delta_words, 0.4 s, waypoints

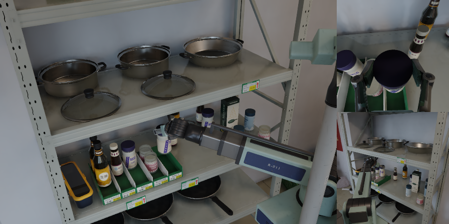R -65 858 1290, -32 53 78, 92 0 38, 67. Base. Camera 1075, -2 51 86, 100 5 0

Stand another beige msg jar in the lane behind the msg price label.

R left 56 up 38 near 90 cw 12 close 10
